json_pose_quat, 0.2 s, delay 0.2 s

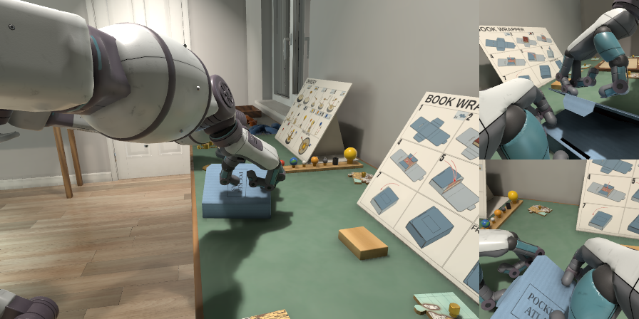R 765 47 867, -18 43 -89, 98 5 -17, 27, tips 24 25 133, 25 90 135, 9 55 93. L 777 132 828, -7 -52 -85, -78 56 -27, 27, tips 24 -26 133, 25 -91 135, 8 -54 93. Base. Camera 749 -667 1145, 0 96 -28, 100 -1 -3
{"right": {"position": [0.765, 0.047, 0.867], "rotation": [0.220, -0.683, -0.691, -0.091], "gripper": 0.027, "thumb": [0.024, 0.025, 0.133], "index": [0.025, 0.090, 0.135], "middle": [0.009, 0.055, 0.093]}, "left": {"position": [0.777, 0.132, 0.828], "rotation": [0.150, 0.410, -0.870, 0.227], "gripper": 0.027, "thumb": [0.024, -0.026, 0.133], "index": [0.025, -0.091, 0.135], "middle": [0.008, -0.054, 0.093]}, "base": [0.000, 0.000, 0.000]}

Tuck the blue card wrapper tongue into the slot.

{"right": {"position": [0.768, 0.064, 0.867], "rotation": [0.214, -0.690, -0.686, -0.088], "index": [0.025, 0.090, 0.136], "middle": [0.009, 0.055, 0.092]}, "left": {"position": [0.775, 0.131, 0.814], "rotation": [0.159, 0.413, -0.870, 0.217], "gripper": 0.024, "index": [0.024, -0.086, 0.137], "middle": [0.008, -0.054, 0.094]}}
